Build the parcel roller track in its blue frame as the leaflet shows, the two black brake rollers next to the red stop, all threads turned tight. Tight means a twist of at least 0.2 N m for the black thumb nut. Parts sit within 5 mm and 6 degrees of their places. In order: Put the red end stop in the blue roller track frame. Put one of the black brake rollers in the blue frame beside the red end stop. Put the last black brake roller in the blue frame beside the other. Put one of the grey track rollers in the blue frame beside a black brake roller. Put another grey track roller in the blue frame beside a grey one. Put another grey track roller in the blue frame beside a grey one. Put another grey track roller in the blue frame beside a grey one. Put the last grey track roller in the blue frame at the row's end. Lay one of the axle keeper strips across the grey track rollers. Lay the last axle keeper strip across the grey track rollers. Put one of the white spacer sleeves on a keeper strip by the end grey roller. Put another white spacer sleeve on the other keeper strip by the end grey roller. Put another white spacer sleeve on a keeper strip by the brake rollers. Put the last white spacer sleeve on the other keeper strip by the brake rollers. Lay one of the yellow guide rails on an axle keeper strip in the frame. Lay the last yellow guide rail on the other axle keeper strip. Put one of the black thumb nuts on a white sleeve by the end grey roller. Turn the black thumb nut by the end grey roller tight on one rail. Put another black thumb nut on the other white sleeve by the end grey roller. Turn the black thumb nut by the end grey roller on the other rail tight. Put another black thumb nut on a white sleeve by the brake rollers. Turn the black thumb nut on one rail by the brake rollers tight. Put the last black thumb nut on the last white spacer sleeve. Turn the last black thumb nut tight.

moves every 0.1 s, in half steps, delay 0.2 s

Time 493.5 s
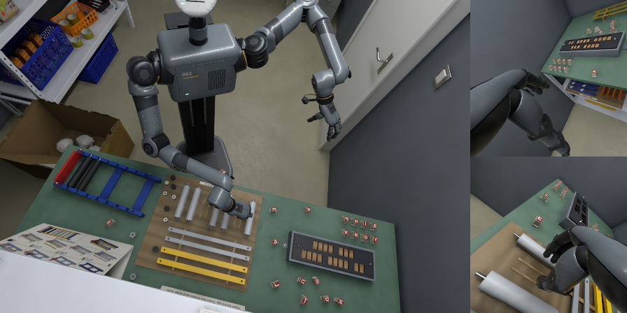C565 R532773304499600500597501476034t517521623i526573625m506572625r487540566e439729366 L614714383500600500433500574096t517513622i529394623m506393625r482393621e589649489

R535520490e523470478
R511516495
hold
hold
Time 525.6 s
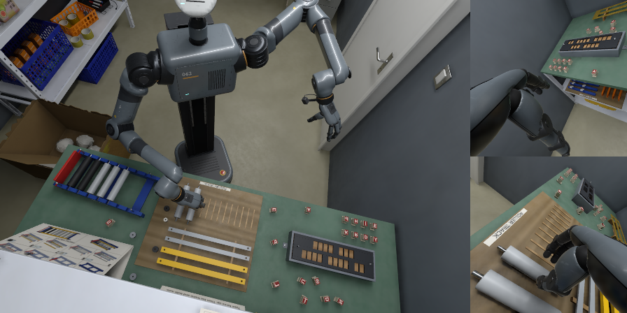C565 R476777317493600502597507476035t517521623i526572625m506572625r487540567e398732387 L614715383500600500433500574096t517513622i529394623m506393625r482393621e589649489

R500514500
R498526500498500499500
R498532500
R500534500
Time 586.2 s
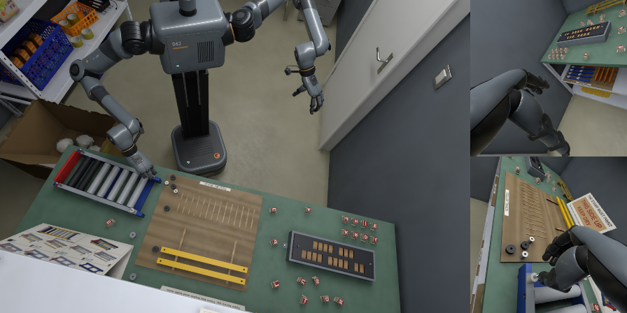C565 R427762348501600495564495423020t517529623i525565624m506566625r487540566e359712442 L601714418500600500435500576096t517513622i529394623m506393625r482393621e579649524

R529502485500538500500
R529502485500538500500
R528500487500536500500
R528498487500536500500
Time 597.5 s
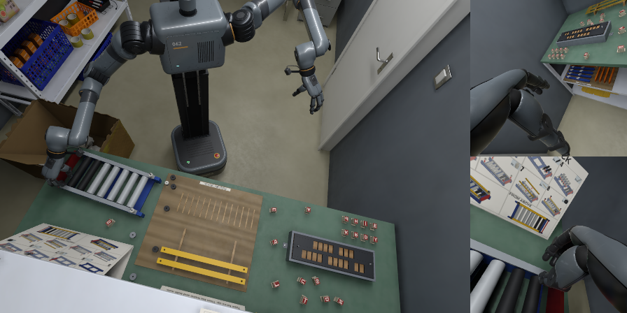C565 R342761338498600496451495413021t516528624i525565625m506565625r487540566e365722451 L601714418500600500435500576096t517513622i529394623m506393625r482393621e579650524

R607502507502486500500
R605500508502486500500
R604500506501486498500
R606500505501486498500
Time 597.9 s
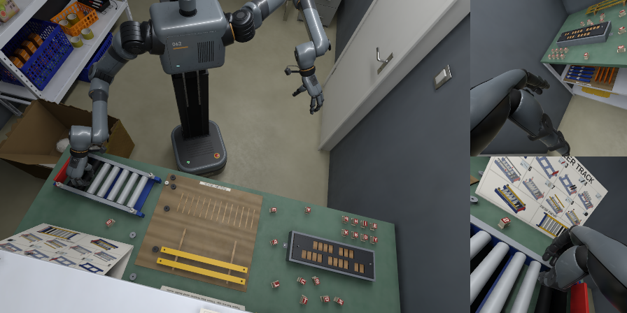C565 R365761339499600497460496409021t516528624i525565625m506565625r487540566e368725453 L601714418500600500435500576096t517513622i529394623m506393625r482393621e579650524

R606500505502486500500
R605500508502486500500e515512484
R604498506501486498500e516512480
R604500506501486498500e521514476
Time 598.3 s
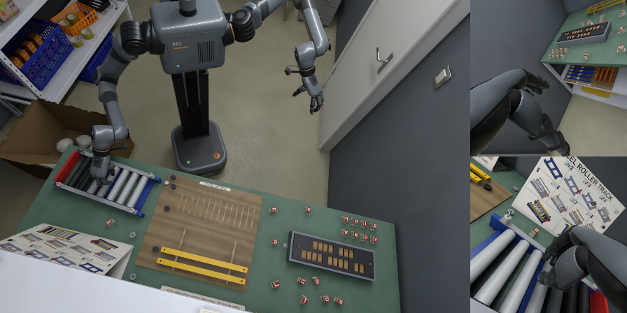C565 R388761340499600498469497405021t516528624i525565625m506565625r487540566e373729452 L601714418500600500435500576096t517513622i529394623m506393625r482393621e579650524

R605500508502486500500e524516474
R605500508502486500500e528516471
R604500506500486500500e531518468
R602506506500488500500e534516469
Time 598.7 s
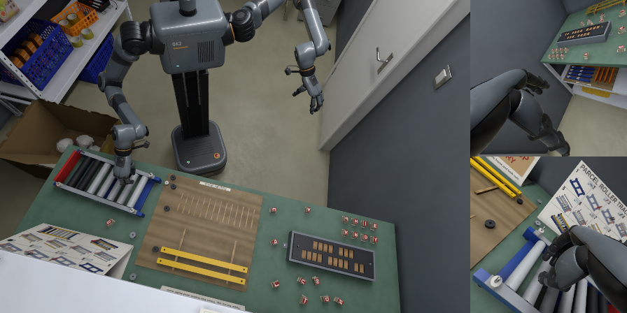C565 R410761342500600499479499402021t516528624i525565625m506565625r487540566e377732447 L601714418500600500435500576096t517513622i529394623m506393625r482393621e579649524

R594522506501488498500e535516473
R581538505501488498500e533516482
R561556504e527514493
R540564503500496500500
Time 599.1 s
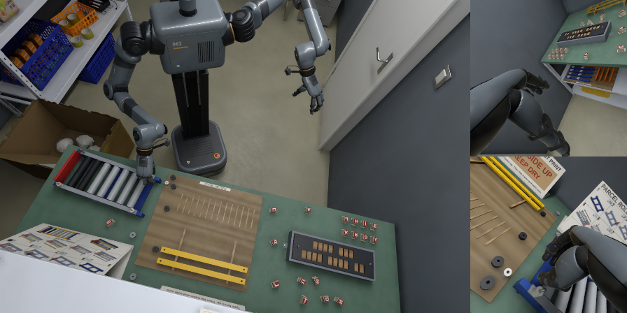C565 R432763343500600499488499401021t516528624i525565625m506565625r487540566e384735440 L601714418500600500435500576096t517513622i529394623m506393625r482393621e579650524

R519558504
R507544502500498498500
R500524502
hold
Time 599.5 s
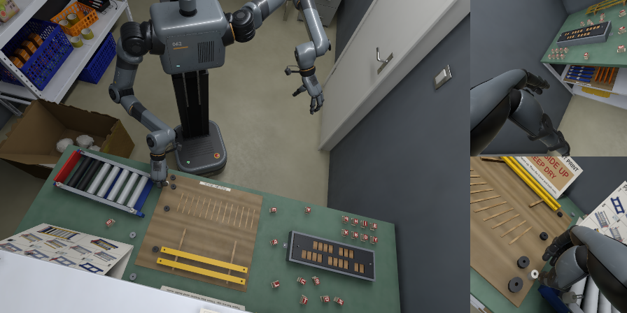C565 R442776343500600500492500400021t516528624i525565625m506565625r487540566e389738440 L601714418500600500435500576096t517513622i529394623m506393625r482393621e579650524

hold
hold
hold
R498512500
R499524502500500502500
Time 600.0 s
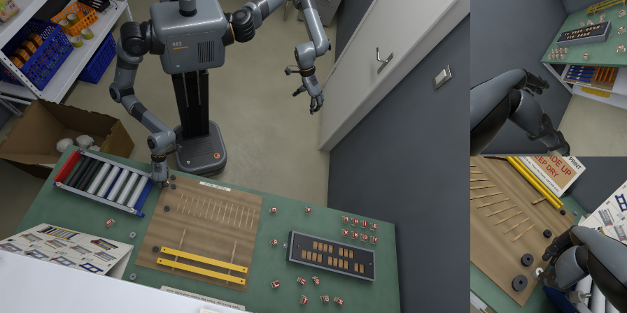C565 R442779343500600499493500400021t516528624i525565625m506565625r487540566e389738441 L601715418500600500435500576096t517513622i529394623m506393625r482393621e579650524

R499530502
R500532500
R500530500
R500524502
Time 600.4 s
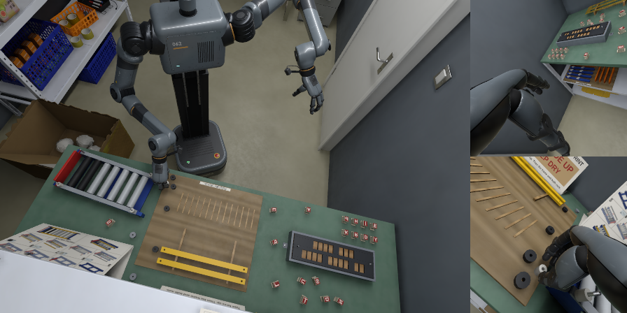C565 R441784344499600500493500400021t516528624i525565625m506565625r487540566e389738441 L601714418500600500435500576096t517513622i529394623m506393625r482393621e579650524

R500514502
hold
hold
hold
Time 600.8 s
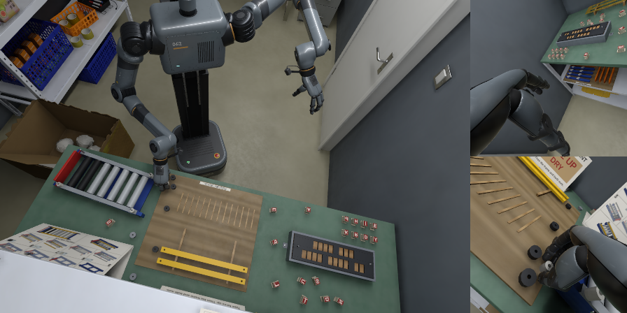C565 R442788344500600500493500400021t516528624i525565625m506565625r487540566e390739442 L601714418500600500435500576096t517513622i529394623m506393625r482393621e579650524

Rt500507500i500495500m500495500
hold
Rt500507500i499495500m500495500
Rt500502500i500496500m500495500
Rt501505498i500498499m500498499
Rt501509497i500496498m500497498r500500498
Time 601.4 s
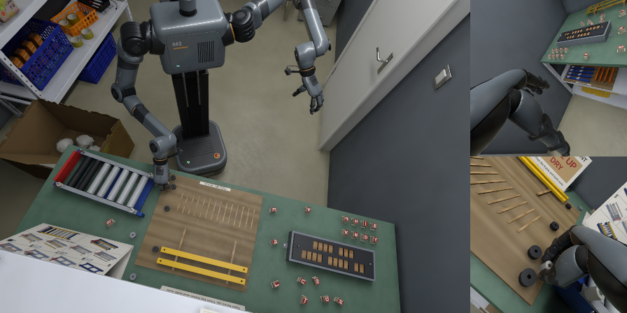C565 R442788344500600500493500400012t516533624i525561625m506561625r487540566e390739442 L601714418500600500435500576096t517513622i529394623m506393625r482393621e579650524

R500492500t501511497r500500497
R500476500i500496499
R496452501m500496499r500500497
R492430502t501508498i500495499r500500497e481490490
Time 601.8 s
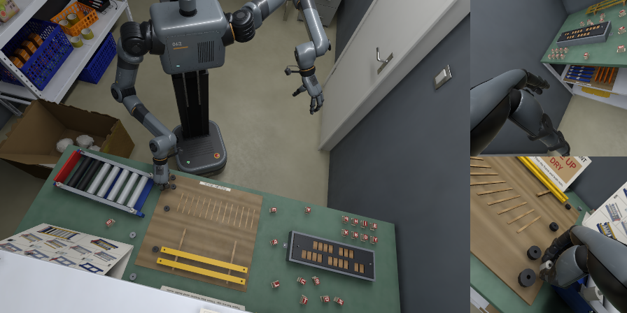C565 R442787344500600500493500400010t516534624i525561624m506561625r487540564e390739442 L601714418500600500435500576096t517513622i529394623m506393625r482393621e579650524

R479416505500498500500
R462412511m500495498r500500497
R441422520502496500500
R424440525
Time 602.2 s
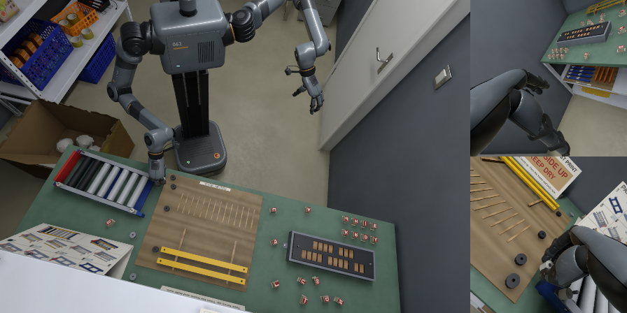C565 R438771345500600499494499400010t516534624i525561625m506561625r487540561e386737441 L601715418500600500435500576096t517513622i529394623m506393625r482393621e579650524

R411462530500496502500m500496498r500501498
R405480531500494502500
R401492532500494500500
R401498532500496500500r500501499
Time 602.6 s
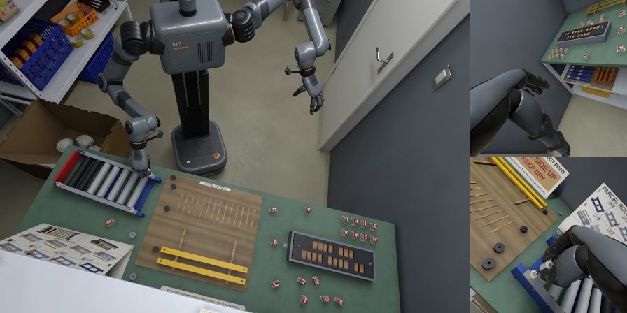C565 R422760351499600499497499400010t516534624i525561625m506561625r487541558e376732449 L601715418500600500435500576096t517513622i529394623m506393625r482393621e579650524

R401500534500496500500
R401500534500496500500
R401500532500496502500
R401500532500496502500
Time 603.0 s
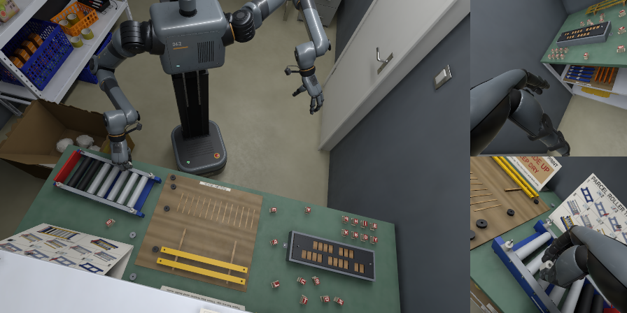C565 R400759358500600499501499400010t516534624i525561625m506561625r487542557e367723464 L601714418500600500435500576096t517513622i529394623m506393625r482393621e579650524

R401502532500496500500
R401502534500496500500
R399500535500496502500
R399500535500496502500
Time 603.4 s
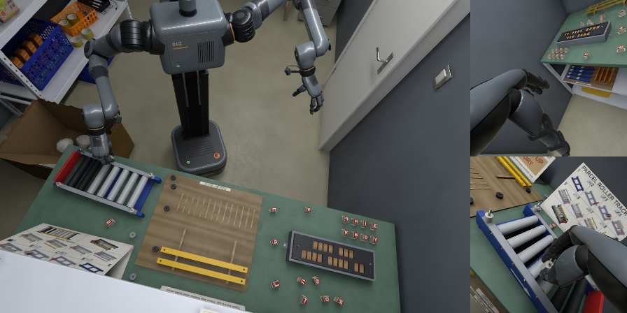C565 R379759365500600499504499400010t516534624i525561625m506561625r487542557e363713477 L601714418500600500435500576096t517513622i529394623m506393625r482393621e579650524

R401500532500496500500
R401500532502496500500
R403500532502496500500e504490516
R409500530500496500500e511510512
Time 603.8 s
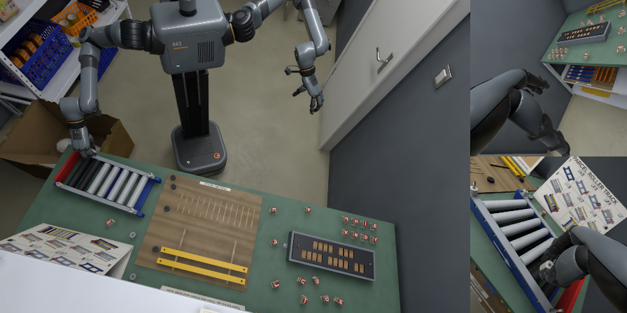C565 R358759373499600499508499400010t516534624i525561625m506561625r487542557e360704486 L601714418500600500435500576096t517513622i529394623m506393625r482393621e579650524

R428506524500496500500e515524504
R456516515e514526497
R481518507500498502500
R494512501
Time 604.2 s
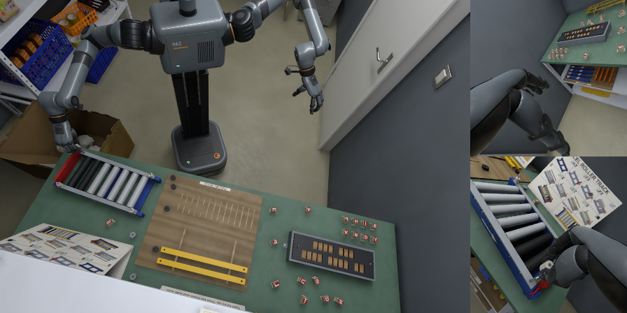C565 R341760379500600499511499401010t516534624i525561625m506561625r487542557e362704488 L601714418500600500435500576096t517513622i529394623m506393625r482393621e579650524

hold
hold
hold
R501508504498500499500
R502516508
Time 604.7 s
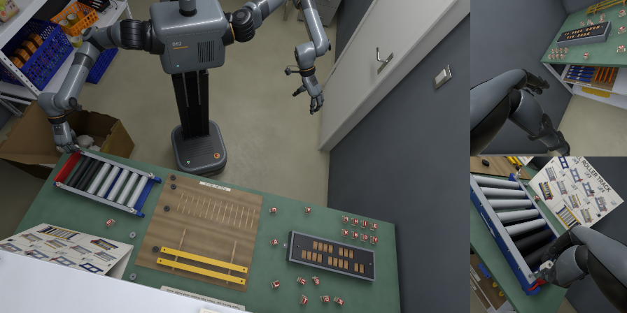C565 R339762379499600500511500401010t516534624i525561625m506561625r487542557e363706487 L601715418500600500435500576096t517513622i529394623m506393625r482393621e579649524

R503520505498502499500
R502520501
R500514500
hold
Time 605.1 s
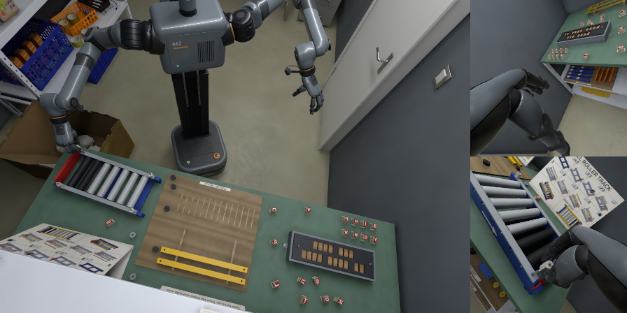C565 R340765380500600498511498401010t516534624i525561625m506561625r487542557e364707488 L601714418500600500435500576096t517513622i529394623m506393625r482393621e579649524

Rt502508497r500501499
R500500502
hold
hold
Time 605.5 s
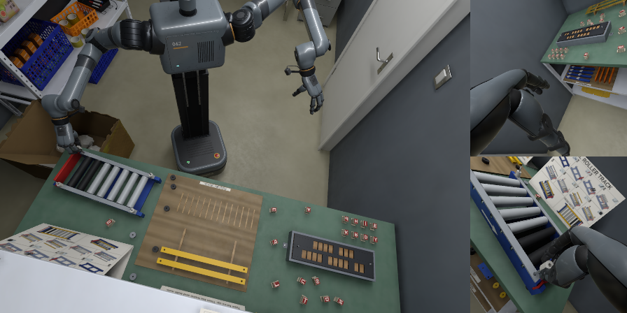C565 R340767380500600498511498401010t516534624i525561625m506561625r486542557e364708488 L601714418500600500435500576096t517513622i529394623m506393625r482393621e579649524

R500510500
R500522500
R500530500
R500532500
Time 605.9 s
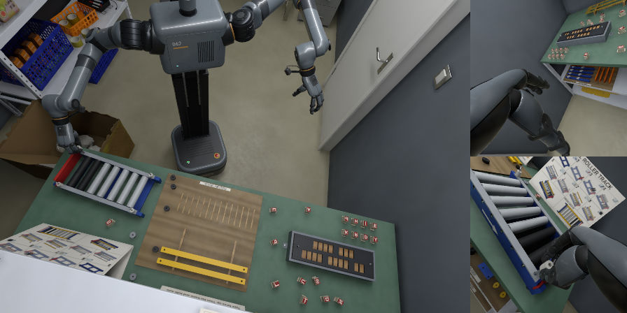C565 R340768380500600498511498401010t517534623i525561625m506561624r486543556e365708488 L601714418500600500435500576096t517513622i529394623m506393625r482393621e579649524

R500530500
R502526500
R500514500
R500504500
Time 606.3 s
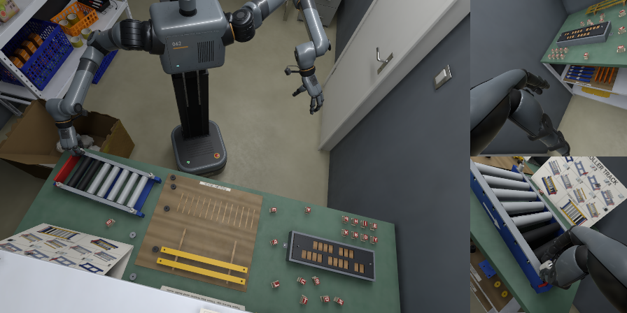C565 R340774380500600498511498401010t517534623i525561625m506560624r486543556e366710487 L601714418500600500435500576096t517513622i529394623m506393625r482393621e579649524

hold
hold
Rt501504499i500498499m500498499
Rt501500500i500499500m500499500
Rt500499500i500501500m500501500
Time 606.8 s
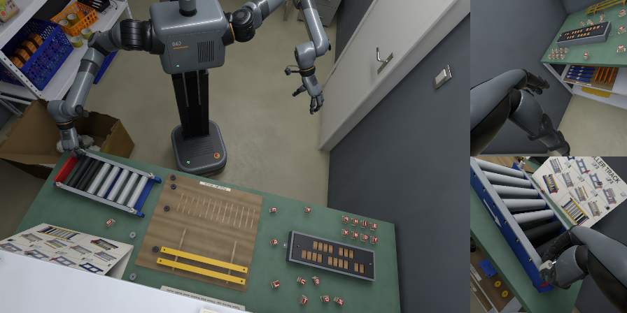C565 R340776380500600498511498401010t517534623i525561625m506560624r486543556e366711487 L601714418500600500435500576096t517513622i529394623m506393625r482393621e579649524

Rt500499500i500502500m500502500
Rt500498500i500503500m500503500
Rt500497500i500503500m500503500
Rt500497500i500503500m500503500r500499501
